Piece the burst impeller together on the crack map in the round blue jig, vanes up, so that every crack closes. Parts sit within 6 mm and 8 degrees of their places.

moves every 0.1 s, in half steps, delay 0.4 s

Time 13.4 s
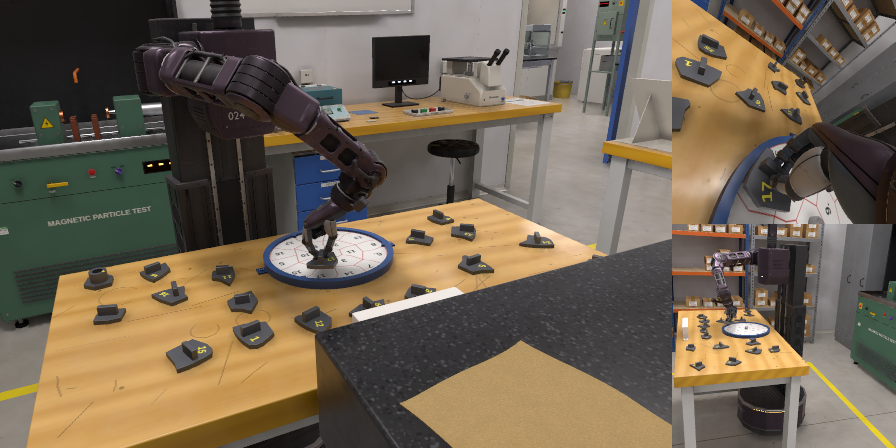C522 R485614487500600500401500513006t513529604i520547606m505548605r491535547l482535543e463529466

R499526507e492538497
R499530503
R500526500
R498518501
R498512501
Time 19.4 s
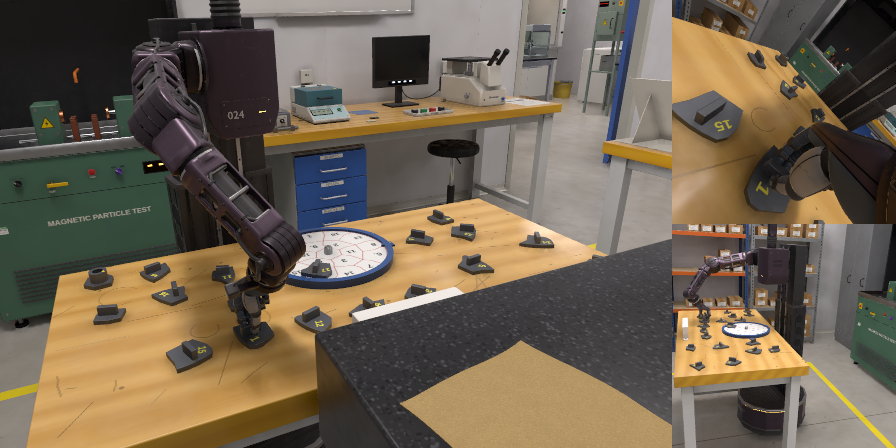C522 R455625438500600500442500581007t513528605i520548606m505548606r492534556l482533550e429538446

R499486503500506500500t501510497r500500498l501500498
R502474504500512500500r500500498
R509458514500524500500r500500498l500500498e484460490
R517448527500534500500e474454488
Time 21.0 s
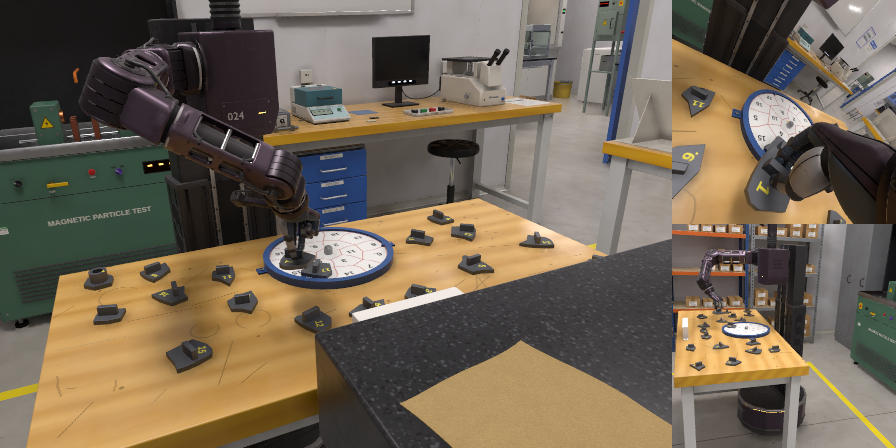C522 R477603471499600500532500595006t513530604i520548605m506548605r492535548l482534543e417525441

hold
R501498502500500500500
R501498502
B497501499
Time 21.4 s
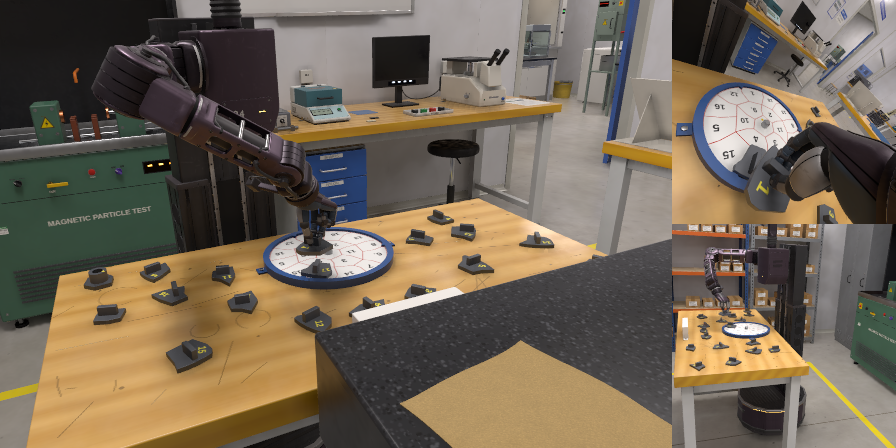C522 R482603480500600500549500587006t513530604i520548605m506548605r491535547l482535543e421522442

B488505494
B474510487
B462516480
B452520475
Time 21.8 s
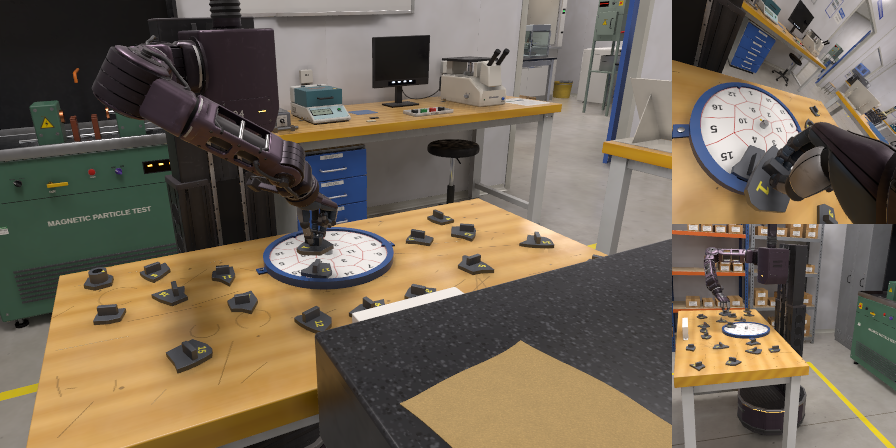C522 R482603480500600501549499587006t513530604i520548605m506548605r491535547l482535543e420522442

B446523472
B442524471
B443524471
B449521474
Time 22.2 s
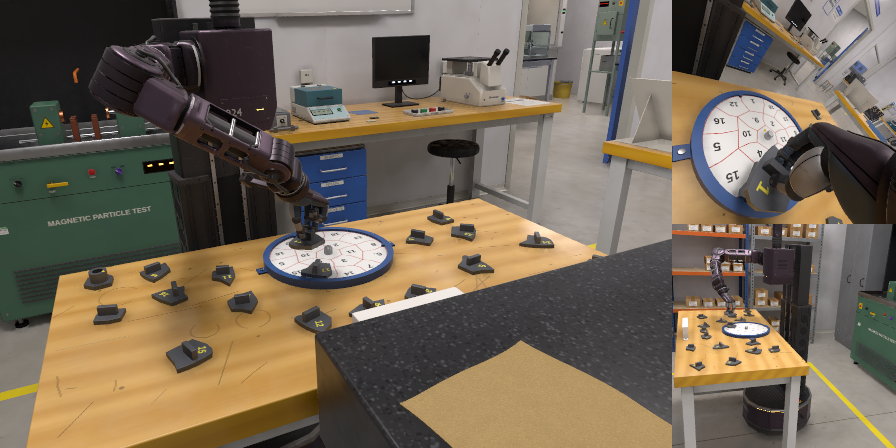C522 R477603490500600501553499585006t513530604i520548605m506548605r491535547l482535543e415522452

B456518477
B468513483
B480509490
hold
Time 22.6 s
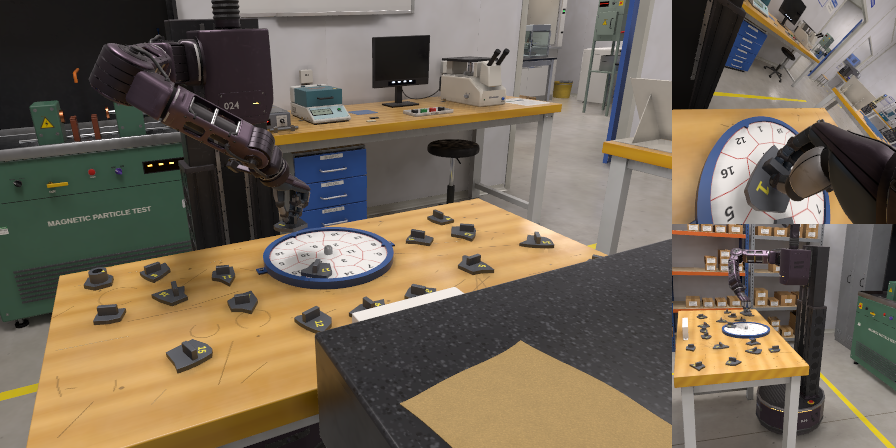C522 R466603515500600500561499579006t513530604i520548605m506548605r491535547l482535543e400523486

hold
hold
hold
hold
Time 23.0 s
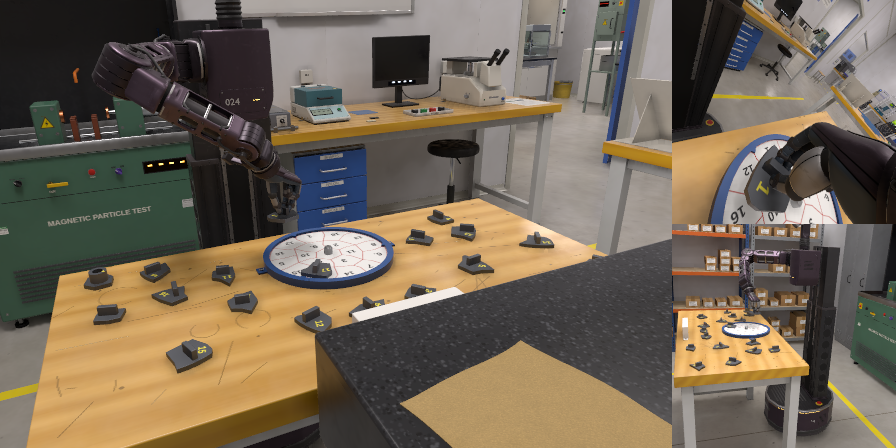C522 R463602525500600500563500577006t513530604i520548605m506548605r491535547l482535543e396523497

hold
hold
hold
hold
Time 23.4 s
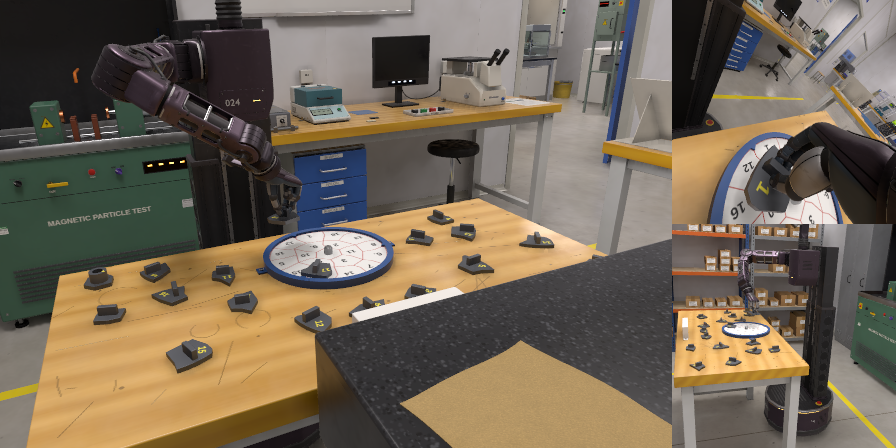C522 R463603523500600501563499577006t513530604i520548605m506548605r491535547l482535543e396523497

hold
R502498504
hold
hold
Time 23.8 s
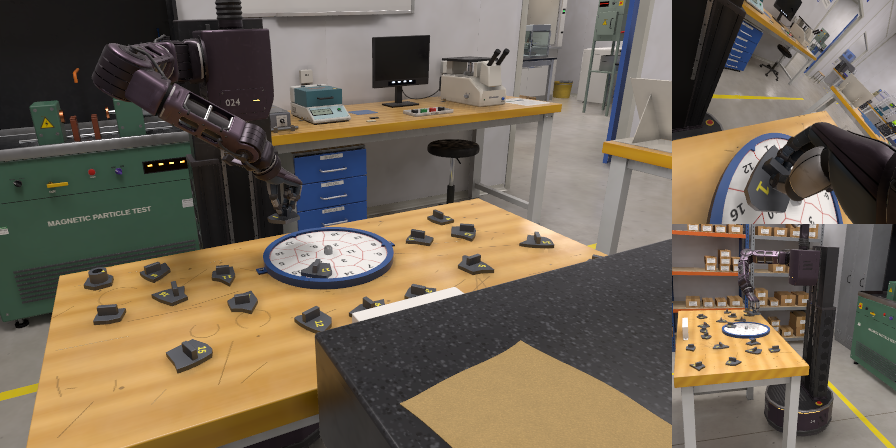C522 R463603523500600501563499577006t513530604i520548605m506548605r491535547l482535543e396523497

R511508515500508500500
R524518528500518500500
R541530545498532501500
R549536554498542501500
R552528560500546500500e566510509
R548518557500546500500e437676507
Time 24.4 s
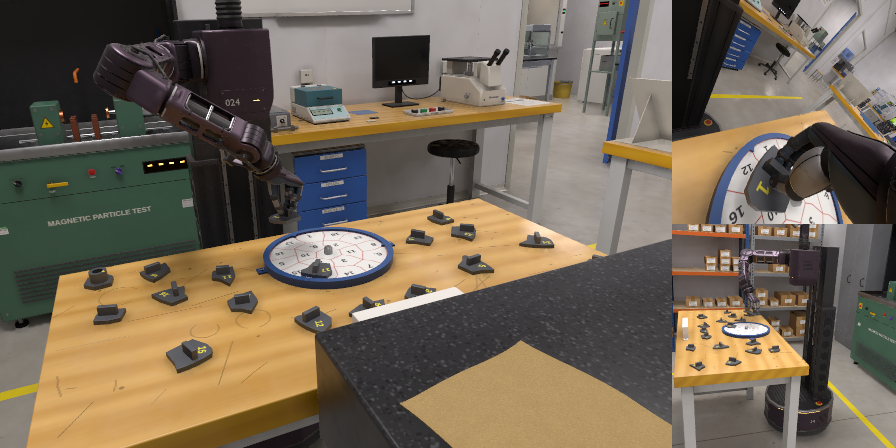C522 R465604525500600501566499575006t513530604i520548605m506548605r491535547l482535543e397522497

R543514544499546498500e404704503
R536516510492550497500
R522512496494534496500
R512514508
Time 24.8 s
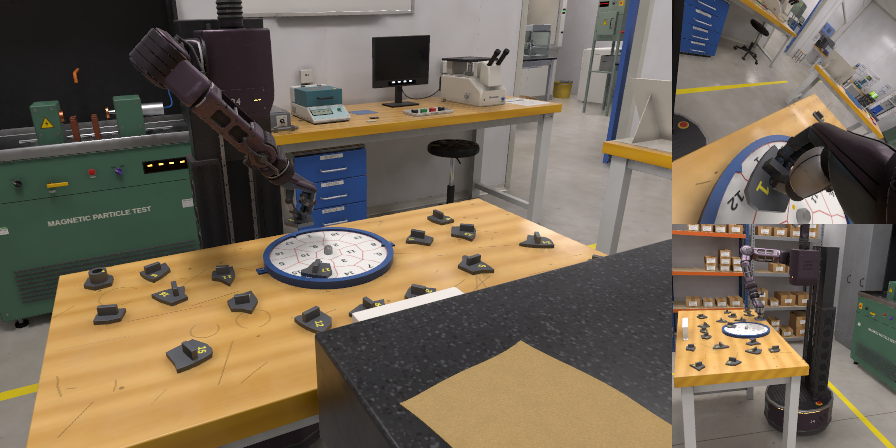C522 R473609535499600502580500560006t513530604i520548605m506548605r491535547l482535543e414517499

R507516506
R502512504
hold
R500502500500502500500
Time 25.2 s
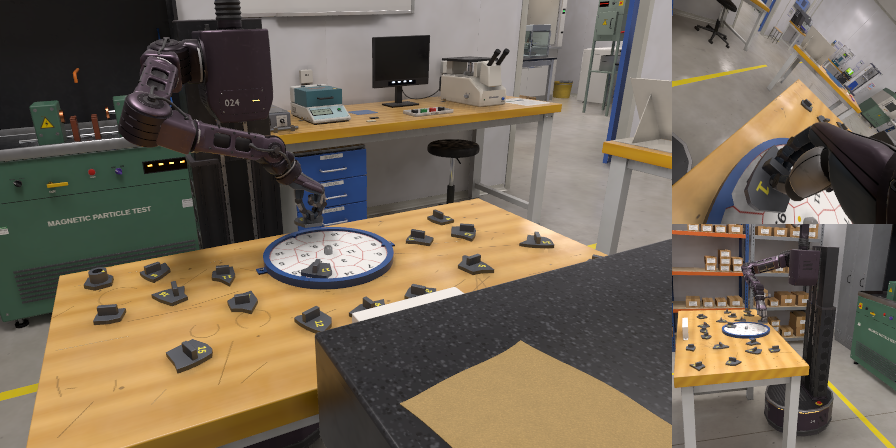C522 R478613540500600500592500539006t513530604i520548605m506548605r491535547l482535543e402546501

hold
hold
R501498502
R501506502
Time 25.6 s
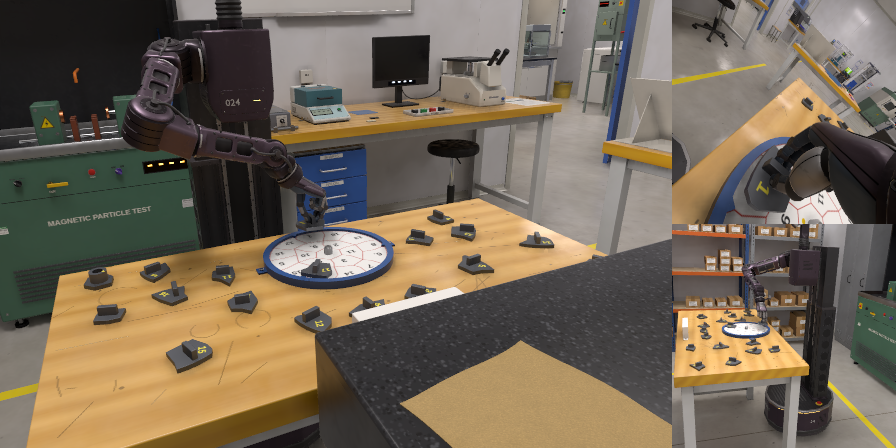C522 R479614540501600500592499539006t513530604i520548605m506548605r491535547l482535543e402548501

R500520500
R499528498499500498500
R499528498
R500522500
R502516504
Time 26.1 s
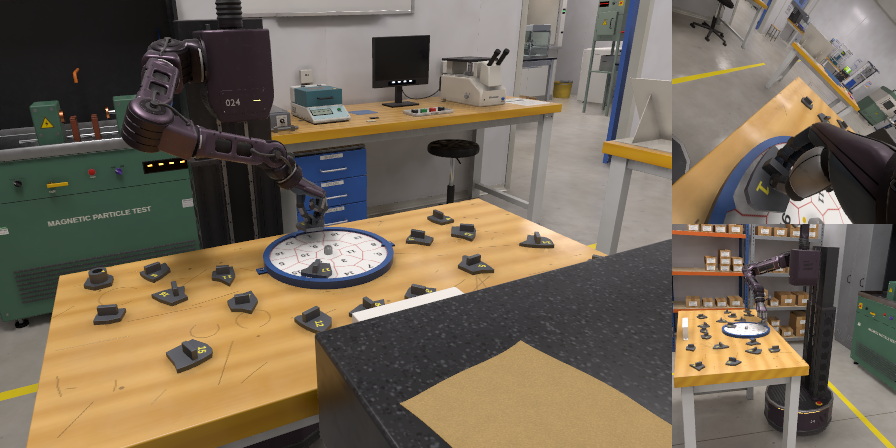C522 R479616540500600501592499539006t513530604i520548605m506548605r491535547l482535543e402549501

R500510504
R498506505
R497504503t501505498i500498499m499498499
R500502504t501500500i500499500m500499500
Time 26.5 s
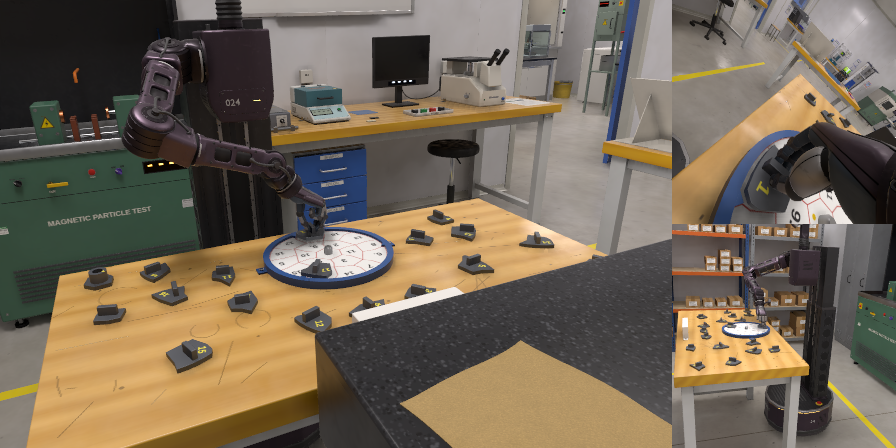C522 R478621540501600500592499539006t513530604i520548605m506548605r491535547l482535543e402552503

Rt500498500i500502500m500502500
Rt500496500i500504500m501504500
R501500502
Rt500498500
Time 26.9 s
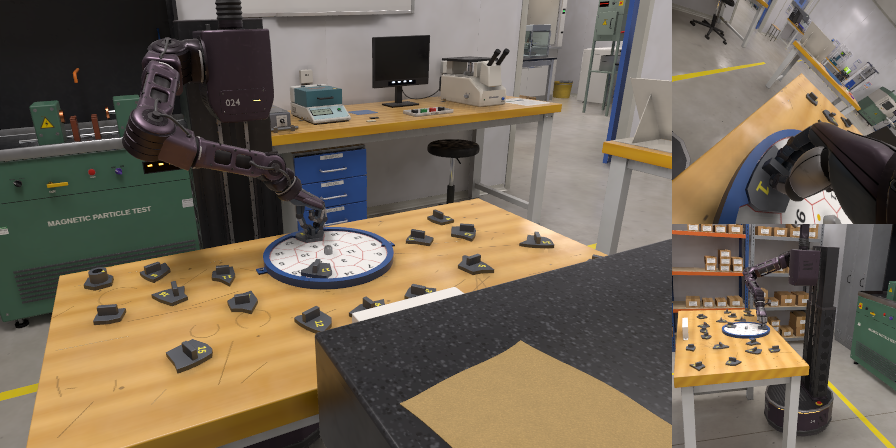C522 R478622540501600500592499539007t513529604i520549605m505548605r491535547l482535543e401553503

Ri500502500m500502500r500500501l500500501
Rm499502500r500499505l500498505
hold
hold
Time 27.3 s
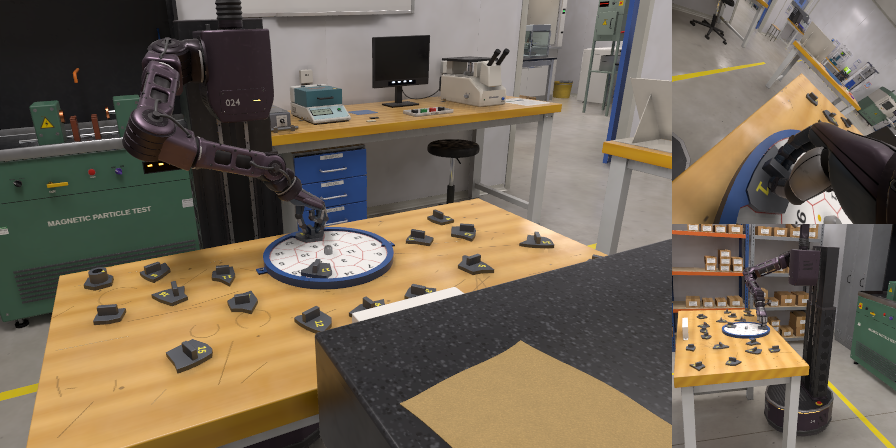C522 R478622540501600500592499539014t513525604i520552605m506552605r491535547l482535543e401553503

Rr500500502
Rr500500502l501500501
Rl501500501
Rr500500502l501500501
Rl500500501
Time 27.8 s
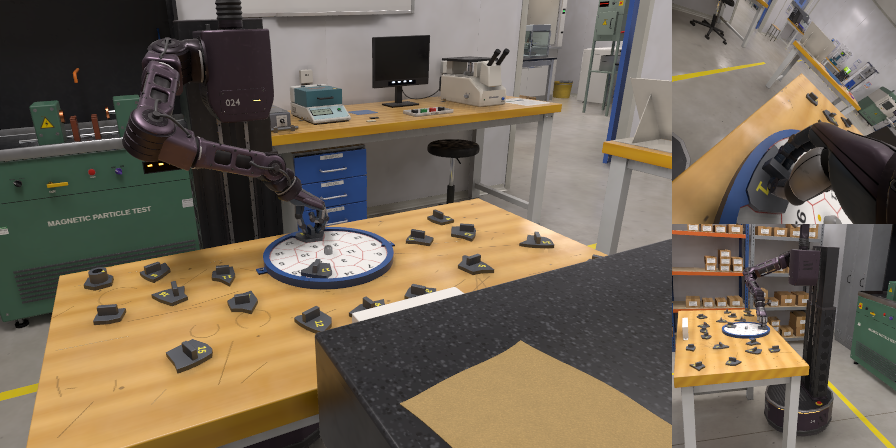C522 R478622540501600500592499539016t513525604i520554605m505554605r491534553l481533548e401553503

Rl500500501
R503500501
hold
Rt500499500
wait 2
R501484502
R498468501
R487456495500506500500
R470460487500512500500t500496500i500504500m500504500
R444474475500522500500
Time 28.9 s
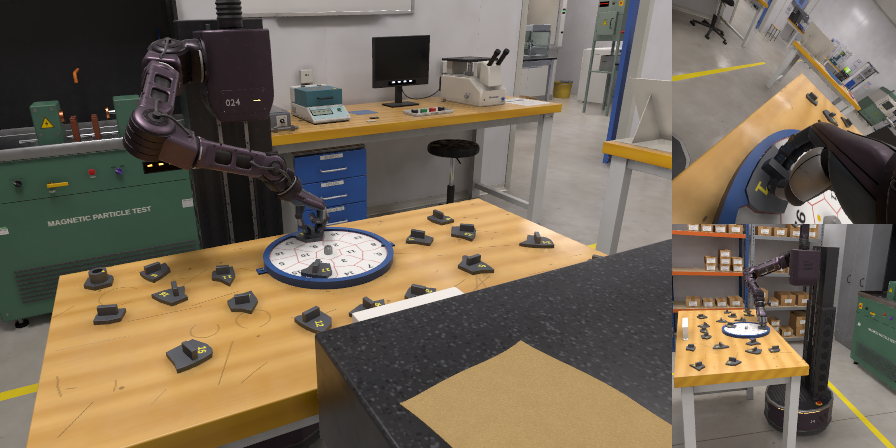C522 R478621540501600500592499539017t513524604i520554605m505554605r491534555l482533550e401552503

R422490466501532502500
R400498456501540502500
R385500447501546502500e358496531
R378500446500548500500e356484542
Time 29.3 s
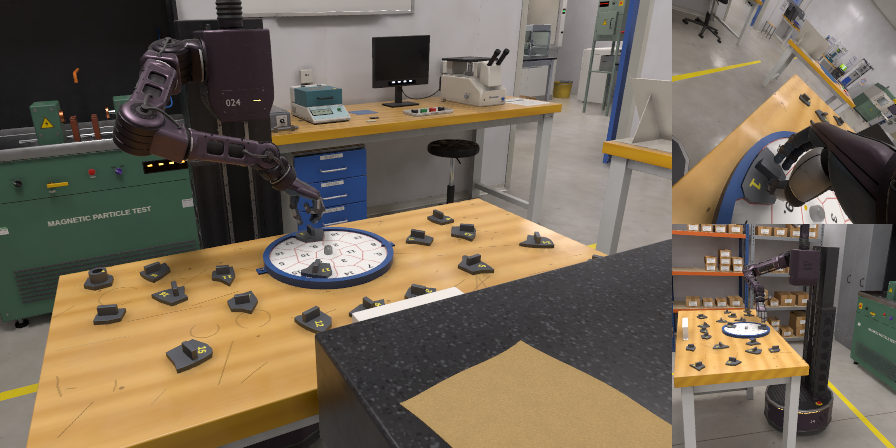C522 R474614538502600500594498534021t513522604i520555605m505556605r491534555l482533550e397550501

R375502445498548501500e360478554
R377502445499548503500
R380500446501548502500
R380500446501548502500
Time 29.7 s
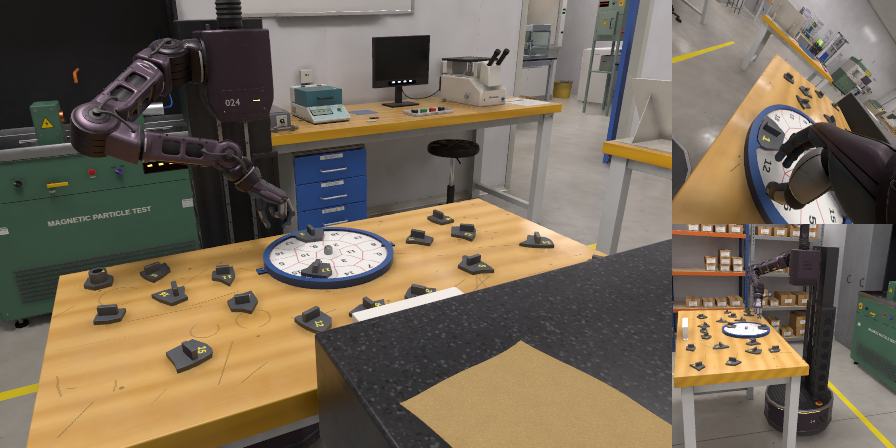C522 R454614529501600501600499507025t513520604i520558605m505558605r491534555l482533550e374550505

R379500444500546500500
R376502443499548503500
R379502444501548502500
R391502451501544502500
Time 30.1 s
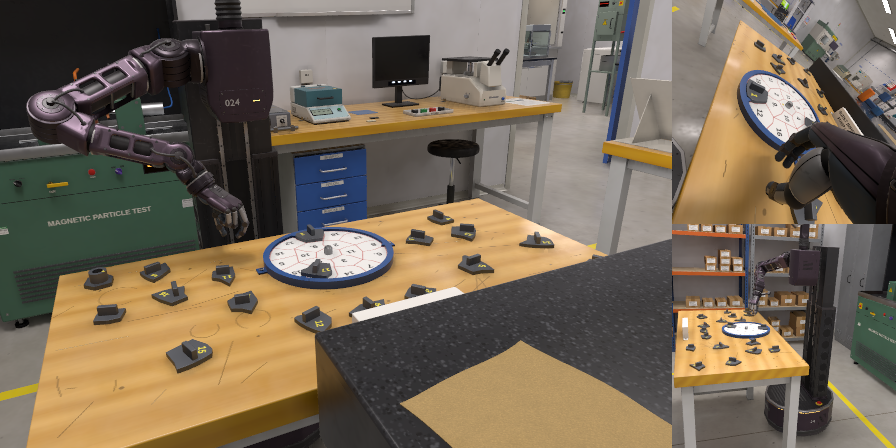C522 R427614517501600501595499470025t513520604i520558605m505558605r491534555l482533550e343543520

R408502459500536500500
R433506469498528501500
R458512480498520501500
R479516488500512500500
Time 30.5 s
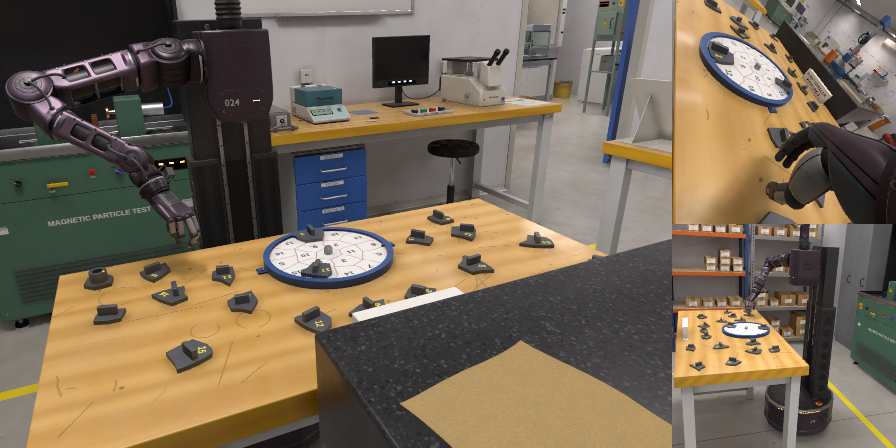C522 R403614506501600501582500442025t513520604i520558605m505558605r491534555l482533550e330534533

R490518493500506500500
R497516499
R501512502
hold
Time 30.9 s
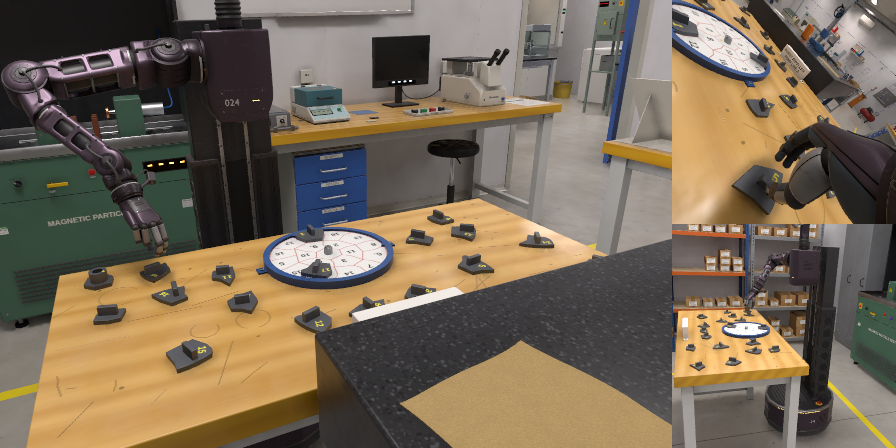C522 R393616501501600500572500431025t513520604i520558605m505558605r491534555l482533550e327531537

hold
hold
hold
hold
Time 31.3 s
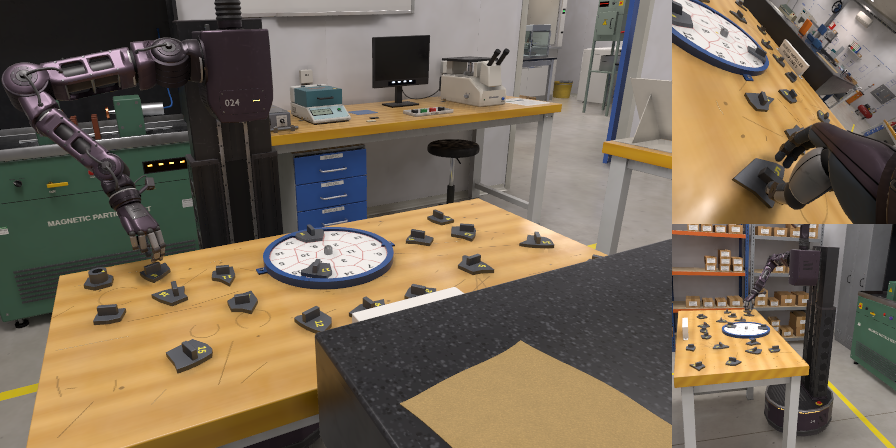C522 R392619501501600500571500430025t513520604i520558605m505558605r491534555l482533550e328532537

R502500499
R504498498
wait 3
R499512498501502502500
R498524496t500504500i499499500m500498500
R499530498i500496500m500496500
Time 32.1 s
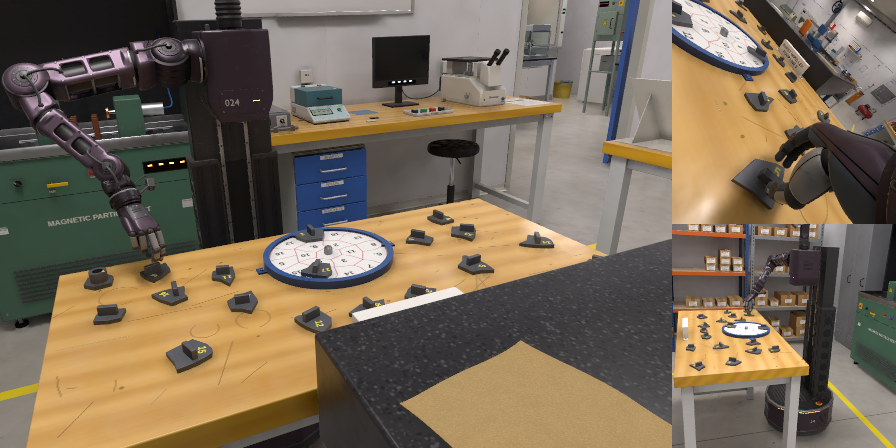C522 R393618501501600500571500430025t513520604i520558605m505558605r491534555l482533550e328532537

R502526499t500504500m500496500
R503520501t500503500i500496500m500496500
R502512499t500503500i500496500m500496500
Rt500503500i500496500m500496500
Rt500503500i500496500m500495500
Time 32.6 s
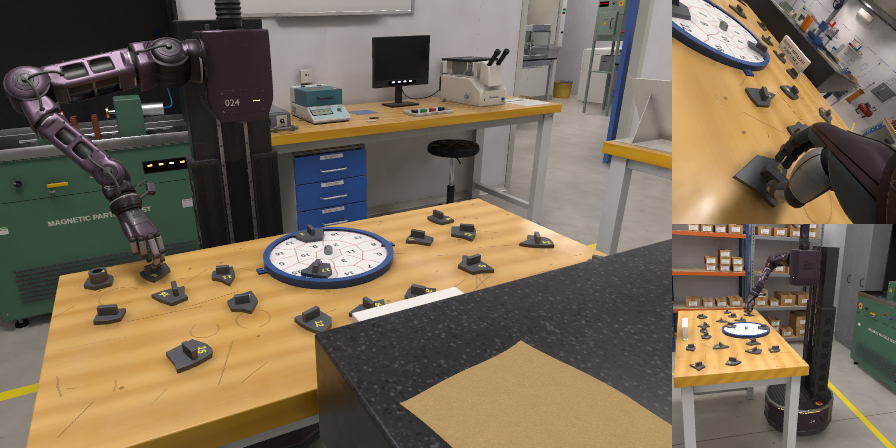C522 R392622500500600501571500429021t513523604i520556605m505556605r491534555l482533550e329534535

Rt500503500i500496500m500495500
Rt500503500i500496500m500495500
Rt500499500i500495500m500501500
Rt500502499i500499499m500499499
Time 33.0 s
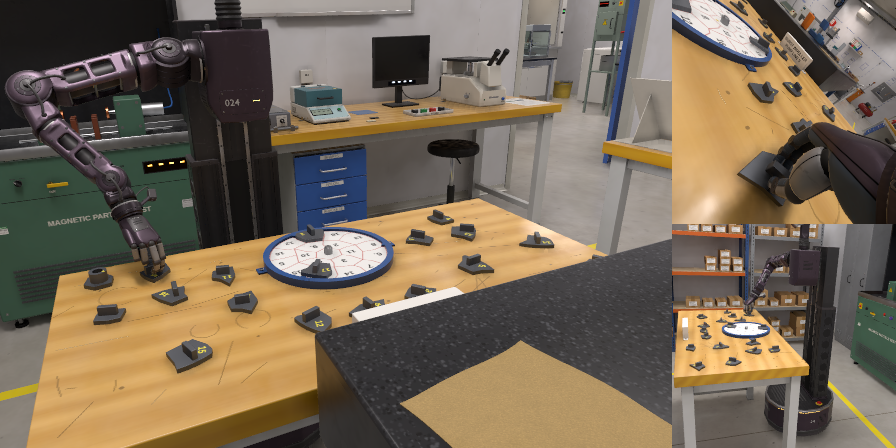C522 R392625500500600501571500429011t513527604i520551605m505551605r491534555l482533550e330536534

Rt500507498i499498499m500497499r500500499l501500499
R500494500t501513496i499497498m500494498r500500498l501500498
R501482502498502501500i499496498
R510466502498506501500i499495498m499494497r500500498l501500498
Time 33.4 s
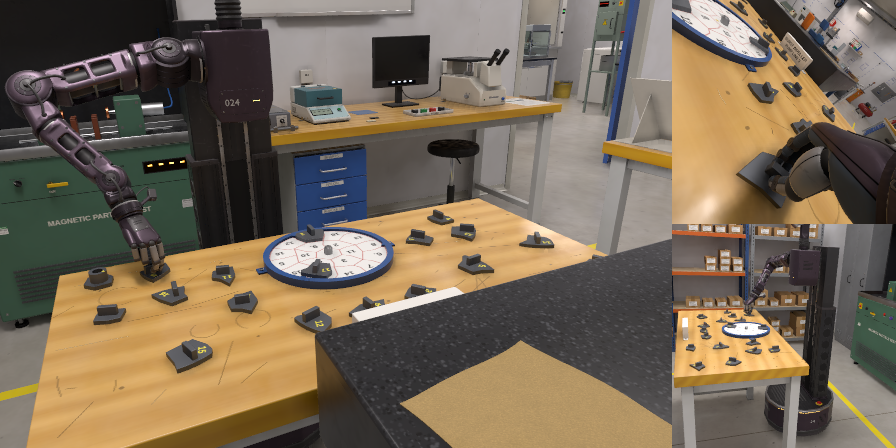C522 R392625500500600500571500429008t513527605i520547606m505548605r491534555l482533550e330536534

R528454503500508500500r500500498l501500498
R552446502500512500500r500500498
R581444504500514500500r500500498l500500498e522510468
R609454507500518500500
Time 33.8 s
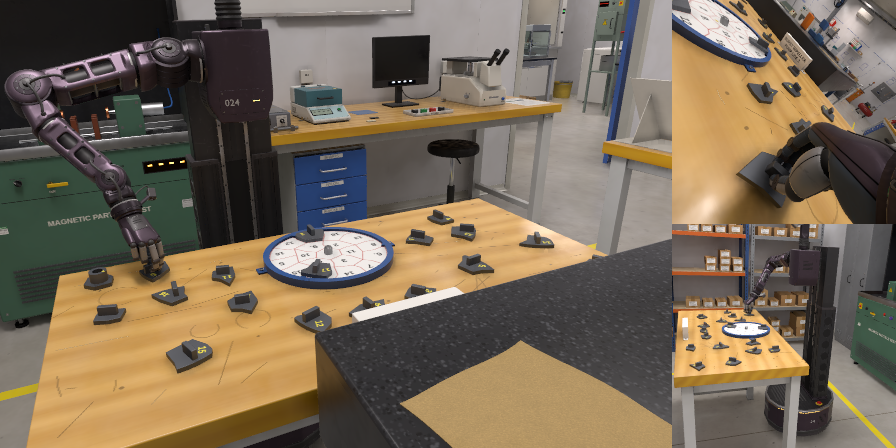C522 R392623500500600500570500429006t513529604i520548605m506547605r491534553l482533548e329534535

R630472508500518500500r500500498l500500498
R644488510502520499500
R650496510500520500500r500501498l500501498
R651498512500520500500e644576425
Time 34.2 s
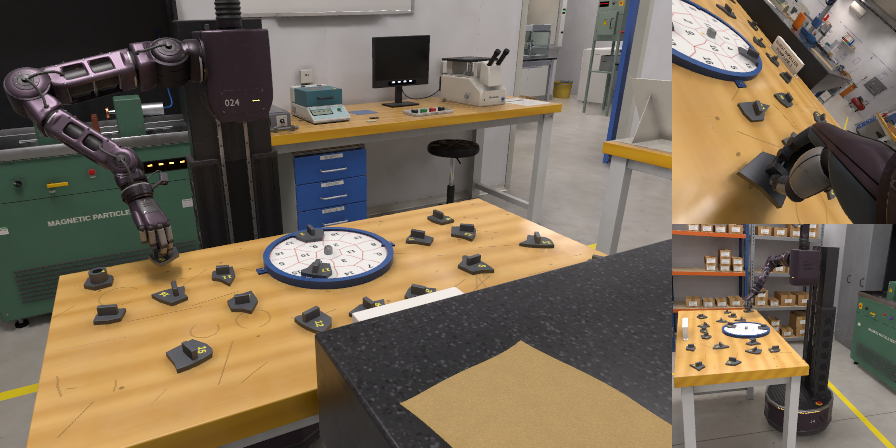C522 R404613501500600500564500423006t513529604i520548605m505547605r492534551l483533546e333536530

R646500511500520500500e656560437
R640498512500518500500r500501498l500501499e667508431
R624498511500516500500e668454431
R597498506498514501500e645434446
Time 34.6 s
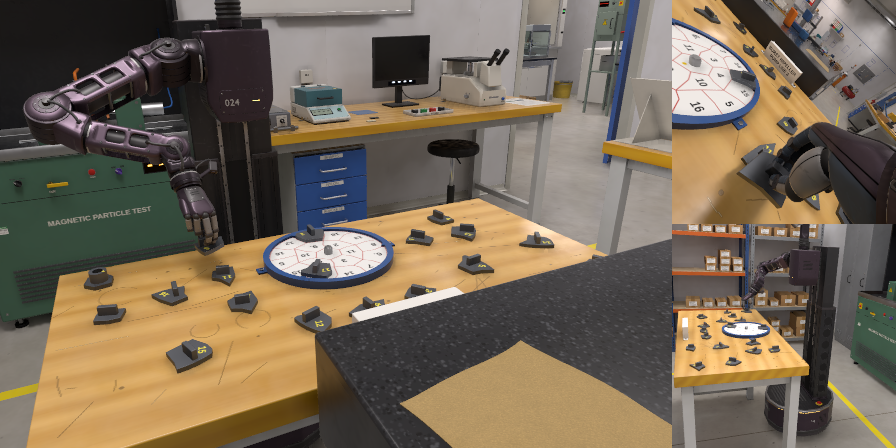C522 R427611502500600501555501416006t513529604i520548605m505547605r492534549l482533544e349548517

R566504505498512501500e602456473
R540510506e562482491
R520514504e534492497
R510514502e519492498
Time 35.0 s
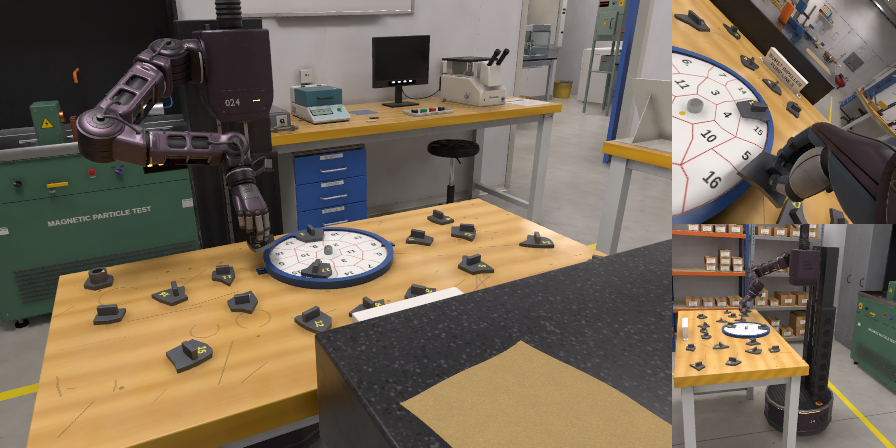C522 R454611504500600501544501410006t513529604i520548605m505547605r492535547l482535543e381551504

R503512503e513494499
R502508504e508494498
hold
hold
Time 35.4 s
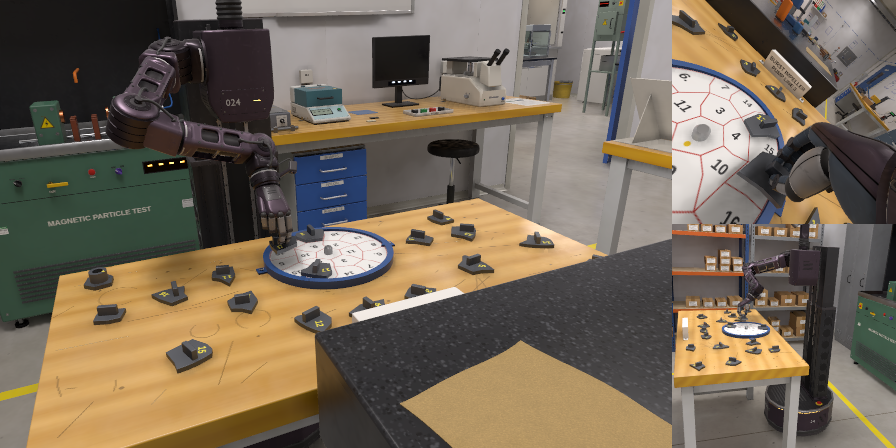C522 R464613504500600500539500408006t513529604i520548605m505547605r492536547l482535543e397545500

hold
R501498502500502500500
R501500502
R503512501497498499500e506496499
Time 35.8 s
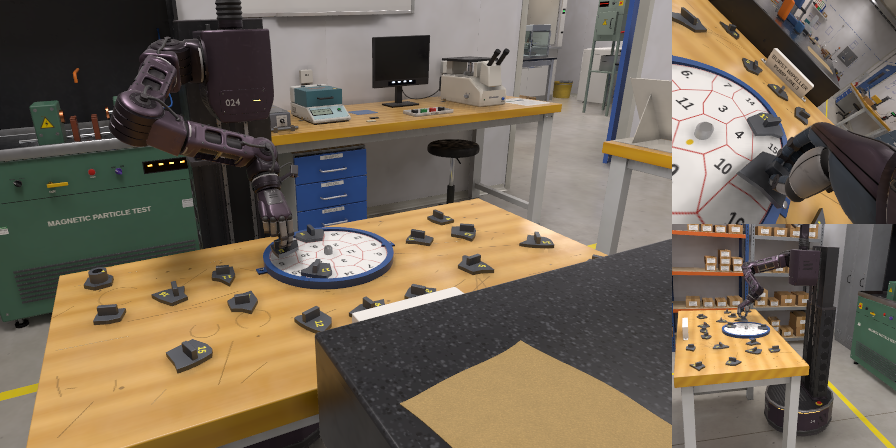C522 R464615505500600500539500408006t513529604i520548605m505547605r492536547l482535543e398544500

R503522501495492498500e515494500
R501526502e513498500
R501524502
R501518502
R501514502
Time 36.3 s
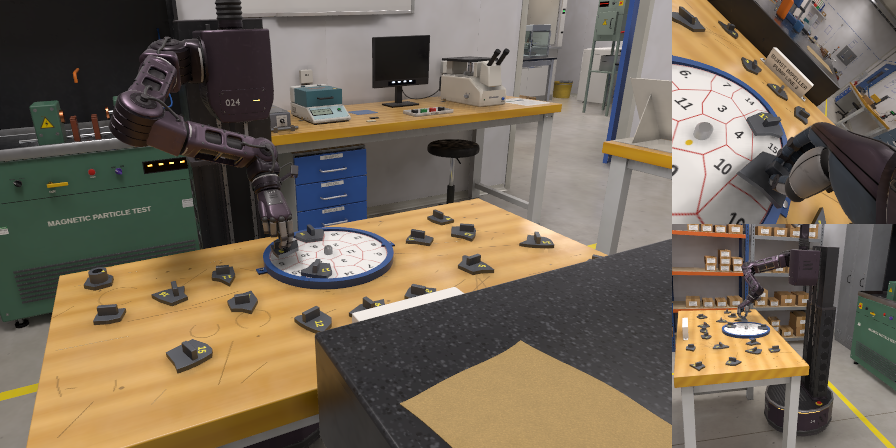C522 R464616504500600500539499408006t513529604i520548605m505547605r492536547l482535543e399544500

R498508501
R496506502t500508498i499496499m500495498
Rt500503499i500499499m500498499
Rt500499500i500501500m500501500
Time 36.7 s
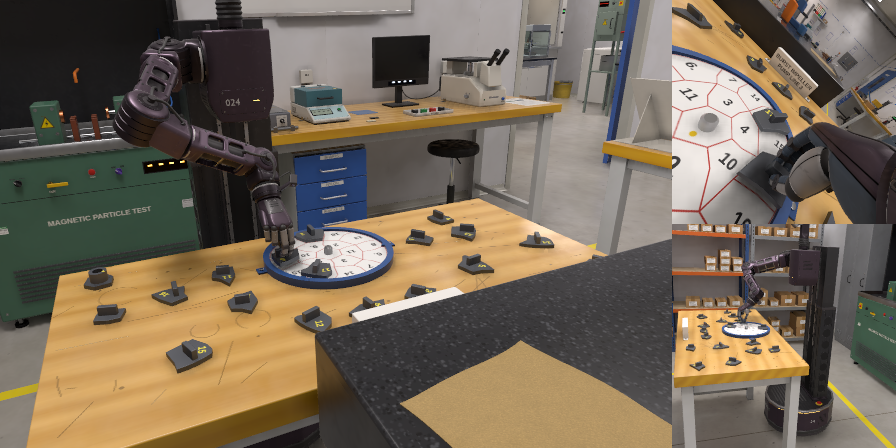C522 R464620504501600498541498409006t513529604i520548605m505547605r492536547l482535543e400545500

R501498502t500497500i500503500m500503500
Rt500497500i500504500m500504500
hold
Rt500499500i500503500m500504500r500499502l500499502
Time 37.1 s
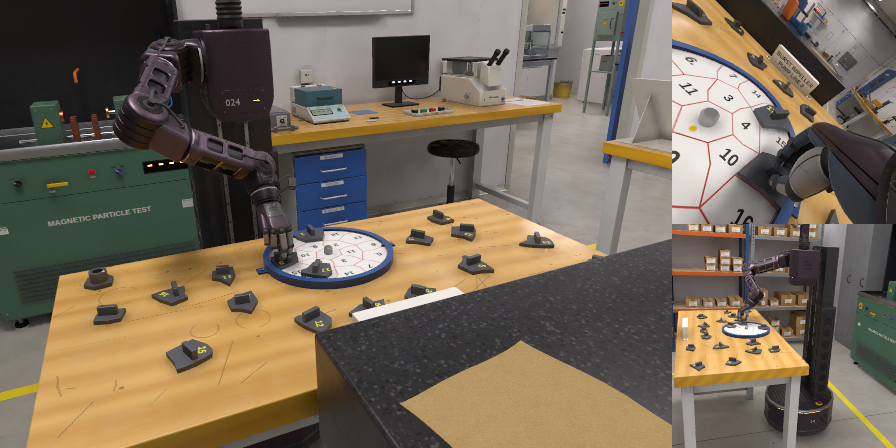C522 R464622504501600498541498409006t513528604i520548605m505547605r492536547l482535543e399546500

Rr500499505l500499504
Ri500502500r500499505
Rm500501500
Rl501499503
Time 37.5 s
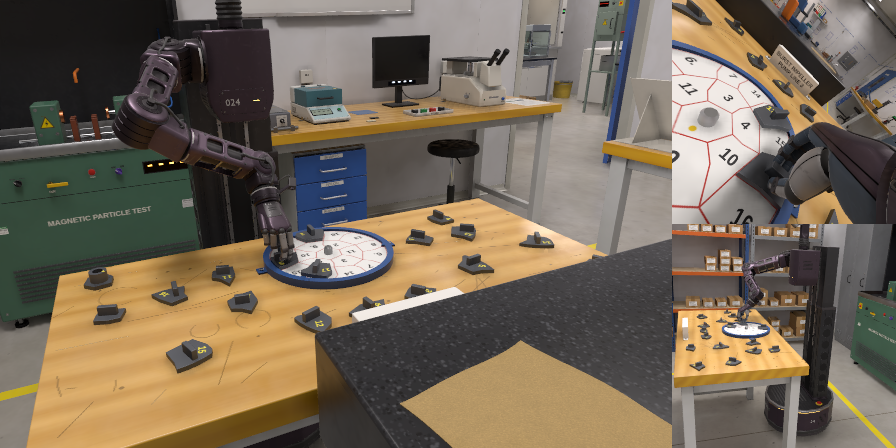C522 R464622504501600498541498409014t513525604i520552605m505551605r492536547l482535543e399546500

Rr500500502
hold
Rr500500502l500500502
hold
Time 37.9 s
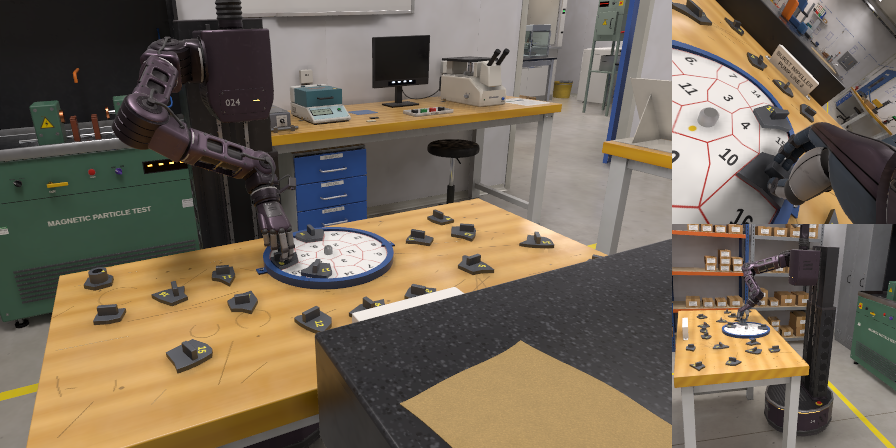C522 R464622504501600498541498409016t513525604i520554605m505554605r492534552l482533548e399546500

Rr500500501
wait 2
R502484504
R497466503
R485456500498504501500
R465460496498508501500t500493500i500507500m500507500e470472492
R437476492501514502500t500481500i500518500m500519500e449478495
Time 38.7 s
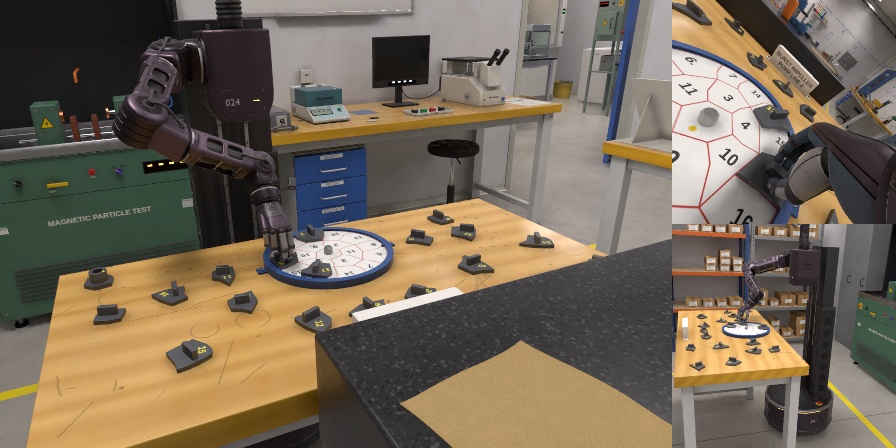C522 R464621504501600498541498409017t513525604i520554605m505554605r492534555l482533550e399546500

R412490490503520501500e428486501
R386498487501526502500e402492508
R369498484500530500500i500504500e387488517
R362500483500530500500e378484528
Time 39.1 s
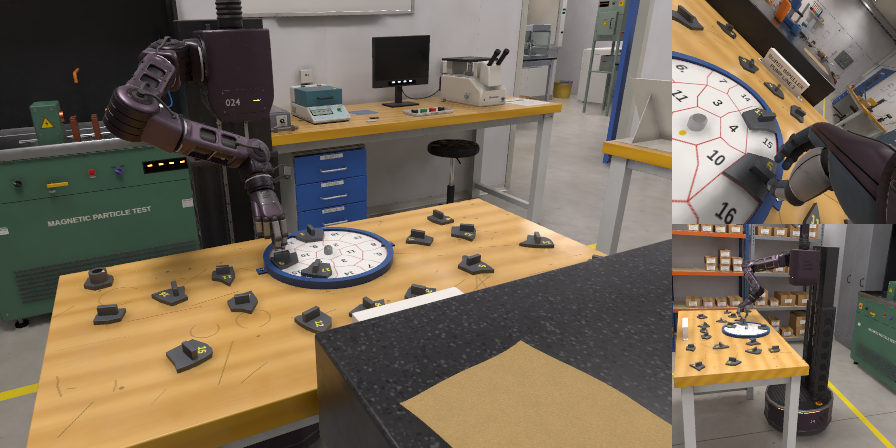C522 R457614503501600498537498407031t513518604i520561605m505561605r492534555l482533550e393541499

R360500483500532500500e375482538
R360500483501532502500e376482551
R360500483503530501500e379476563
R360500483503530501500e376480580
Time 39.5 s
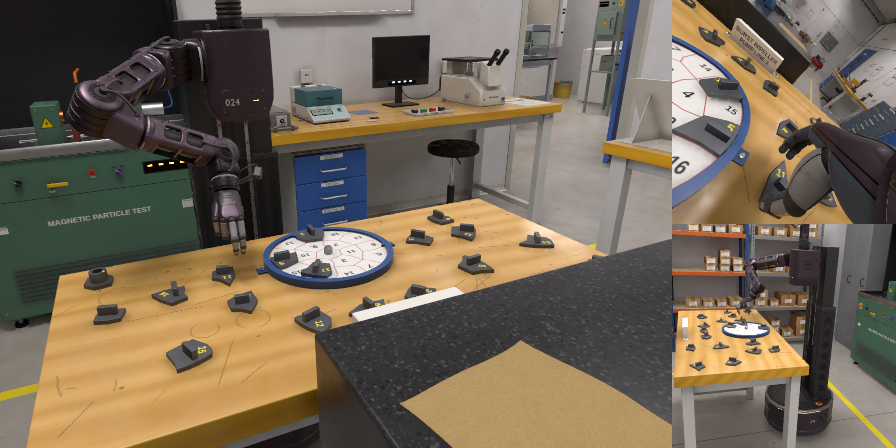C522 R433613500500600499519499402054t513506604i520572605m505573605r492534555l482533550e372538502

R360500483500532500500
R360500483500532500500
R361500481500530500500
R373500484501528502500
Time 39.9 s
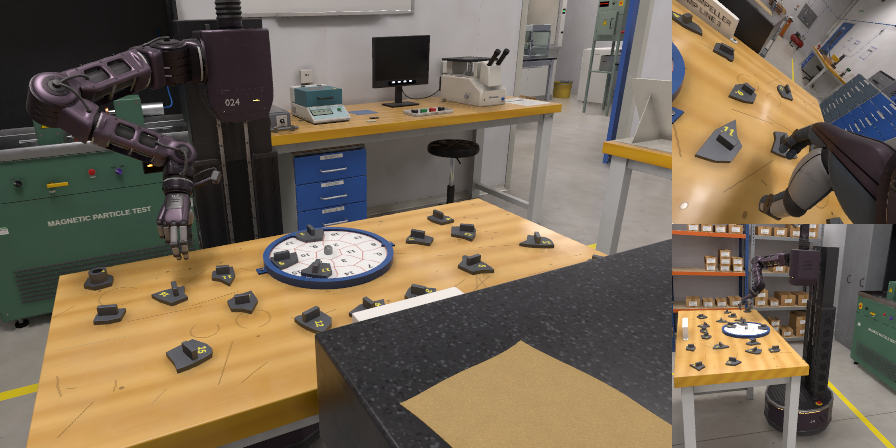C522 R405614497500600500498500400054t513506604i520572605m505573605r492534555l482533550e348534514

R395500487501524502500
R423502492500518500500
R451506494500514500500
R474510497
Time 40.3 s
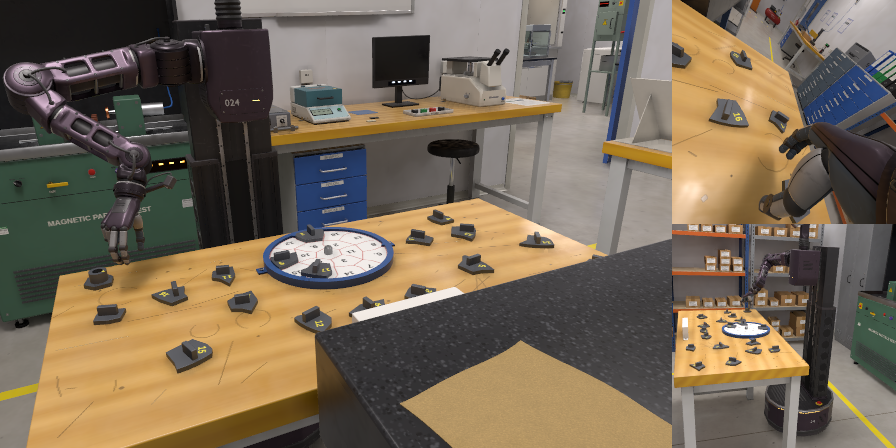C522 R379614493501600500478500402054t513506604i520572605m505573605r492534555l482533550e331530532

R490514498
R497514499
R500512500
hold
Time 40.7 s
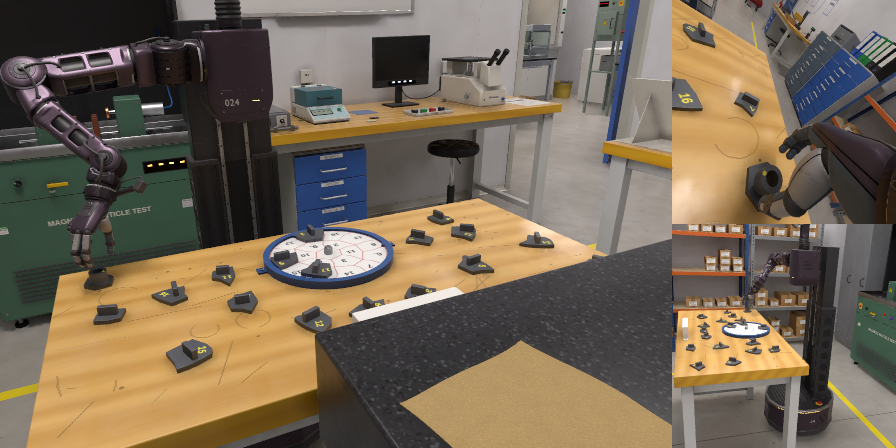C522 R367615492501600500468501405054t513506604i520572605m505573605r492534555l482533550e327528538

hold
hold
R498514501498502501500t500502500i500499500
R496526500t500507500i499497500m500497500l500500499
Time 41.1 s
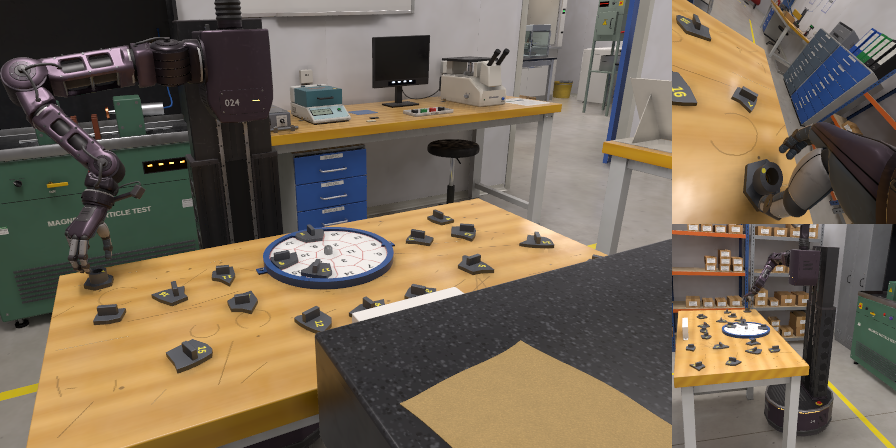C522 R366617492501600500468501405054t513506604i520572605m505573605r492534555l482533550e327529537

R497534499t500506500i500494500m500495500l501500500
R499528498t500506500m500495500
R502520499t500504500i500495500m500495500
R503512501501500502500t500504500i500495500m500495500
Rt500503500i500495500m500495500
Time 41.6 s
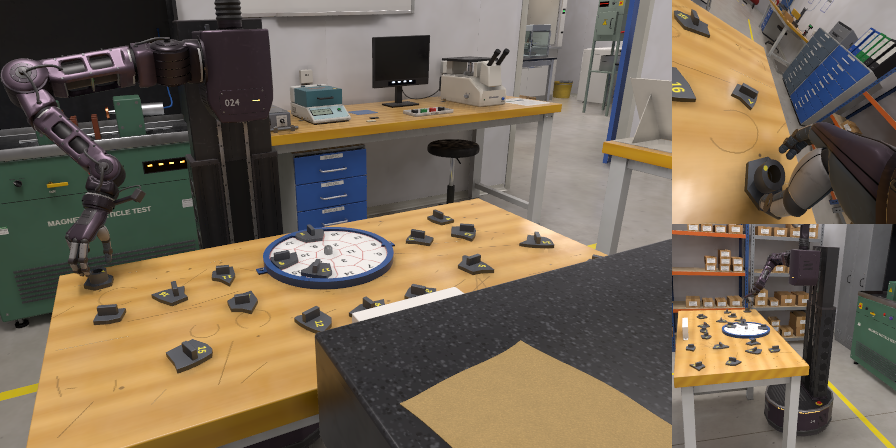C522 R365621492500600500467500405049t513510604i520571605m505572605r492534555l482533550e329530535

Rt500504500i500495500m500495500
Ri500495500m500495500
Rt500504500i500496500m500495500
Rt500499500i500501500m500495500
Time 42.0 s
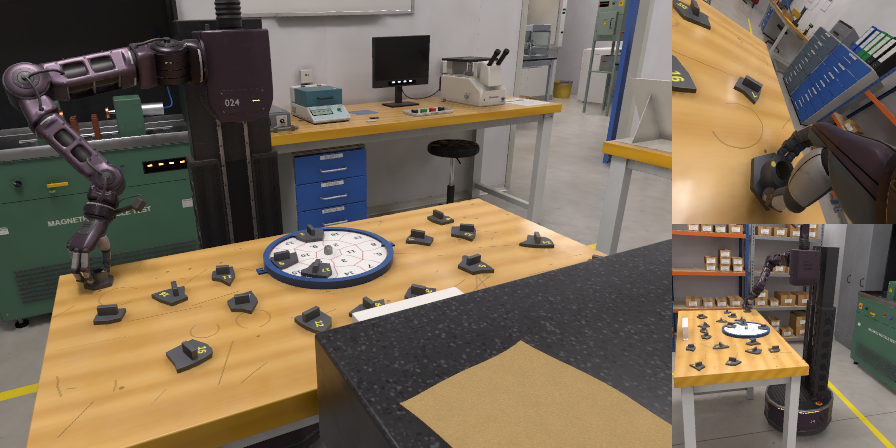C522 R365624492500600500467500405039t513514604i520565605m505566605r492534555l483533550e330532533

Rt499500500i500499500m500499500
Rt500505499i499497499m500498499
R501494502500498500500t501511498i499495499m500497498r500500498l500500498
R501482502500492500500t501509499i499497500m500498499
